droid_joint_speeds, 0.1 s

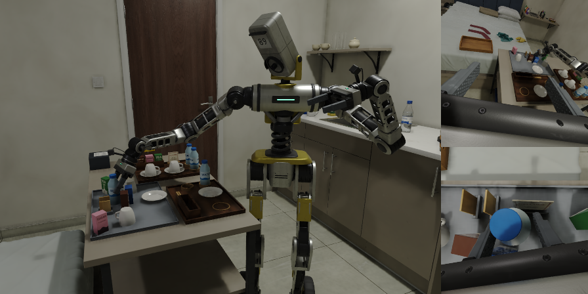R joints -14 51 33 72 -138 57 14, 337 -722 73, 40 -42 -82, -72 -69 0, 60. L joints 48 37 -15 117 -81 73 -13, 426 84 446, 24 -93 -29, -96 -27 7, 110. Torso joints 476. Base. Camera 1488 -104 587, -96 -13 -26, -13 99 -1

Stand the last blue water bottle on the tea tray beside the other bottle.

[0.01, 0.01, -0.01, 0.01, -0.01, 0.01, 0.01, 0.60, 0.00, 0.00, 0.00, 0.00, 0.00, 0.00, 0.00, 0.00, 0.000, 0.000, 0.000, 0.00]
